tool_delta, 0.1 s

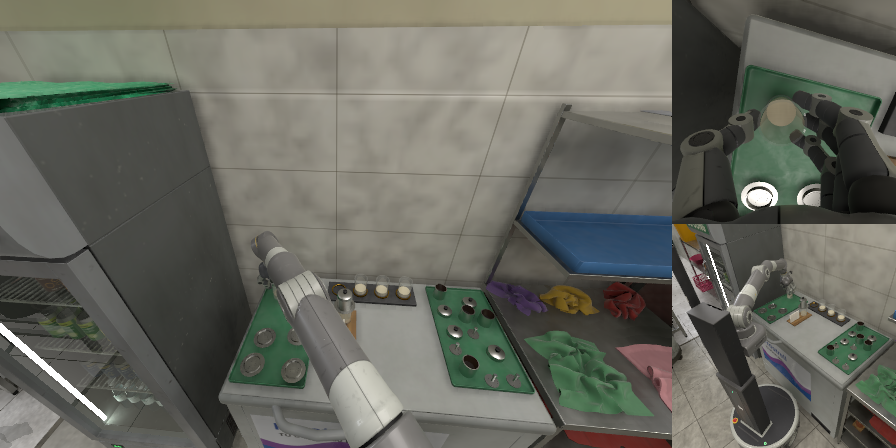R -254 817 788, 0 97 24, 99 -3 10, 52, tips 0 -41 176, 30 19 178, 0 34 177, -30 20 178. Base. Camera 902, 0 54 84, 100 0 0

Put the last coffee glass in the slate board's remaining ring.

R505509482501500497485t500519495i500488496m500491498r500489496 B500500500
